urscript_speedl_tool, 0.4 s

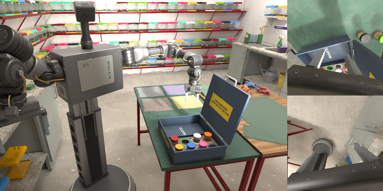R -355 360 470, 0 100 0, -73 0 -68, 110. L 339 610 1225, -4 98 -18, 94 -2 -35, 61. Base. Camera 799, 0 42 91, 100 0 0

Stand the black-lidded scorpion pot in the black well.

speedl(in_tool([0.000, 0.000, 0.000, 0.00, 0.00, 0.00]), a=5) # right
rq_move(0) # right
speedl(in_tool([0.146, 0.026, -0.081, -0.11, -0.48, -0.44]), a=5) # left
rq_move(106) # left
set_base([0.000, 0.000, 0.000])
